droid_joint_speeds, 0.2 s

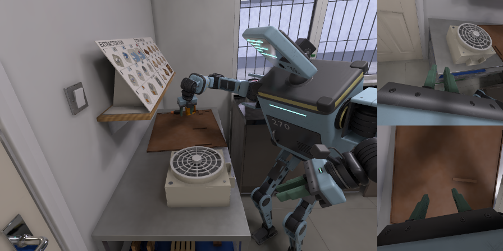R joints 133 90 -94 119 -103 111 124, 367 -539 155, -6 -36 -93, -99 17 0, 56. L joints 112 73 -70 116 -78 53 -10, 532 251 225, 47 -60 -64, -79 -62 0, 19. Torso joints 369. Base. Camera 910 456 606, -44 -79 -43, -86 51 -6

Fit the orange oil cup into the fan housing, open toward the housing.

[-0.06, 0.56, 0.12, -0.19, 0.05, 0.01, 0.06, 0.74, 0.00, 0.00, 0.00, -0.01, 0.00, 0.00, 0.00, 0.83, 0.000, 0.000, 0.000, 0.00]
